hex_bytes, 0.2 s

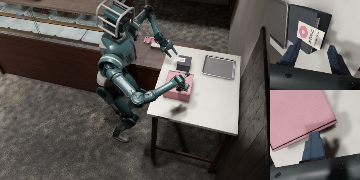R 295 1345 1137, 23 89 39, 87 0 -49, 0. L 279 1382 1556, 62 76 -19, -73 65 22, 54. Base. Camera 2300, -3 76 65, 100 4 0

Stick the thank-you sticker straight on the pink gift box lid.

800800800800800800FE37E38058C880080080081A800800800
